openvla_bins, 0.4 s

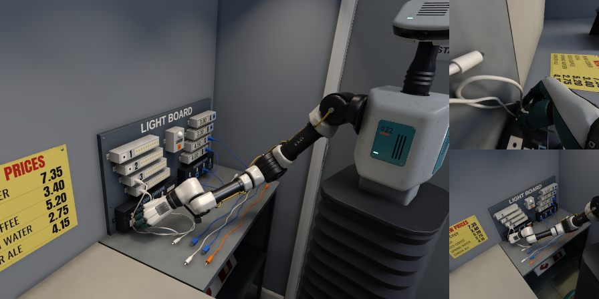R -299 267 1044, -74 44 51, -44 26 -86, 1, tips 16 34 124, 16 57 126, 6 43 74, -10 40 66, -22 39 60. Base. Camera 701, 6 -92 -38

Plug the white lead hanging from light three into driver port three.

126 127 129 128 128 128 0 130 144 122 130 113 120 128 128 125 128 128 124 128 129 124 128 128 128
